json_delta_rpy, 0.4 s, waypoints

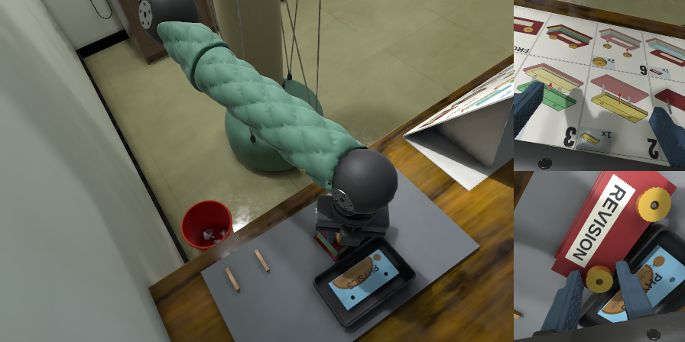R 885 -343 67, 1 0 -100, 63 78 0, 35. L 806 194 245, 0 0 -100, 0 100 0, 110. Base. Camera 1020 -542 654, -51 20 -84, 50 86 -10

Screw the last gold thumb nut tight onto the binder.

{"right": {"position": {"x": -0.2, "y": -1.2, "z": 1.0}, "rotation": {"roll": 0.0, "pitch": 0.3, "yaw": 52.1}}, "left": {"position": {"x": 0.0, "y": -0.1, "z": 0.1}}}
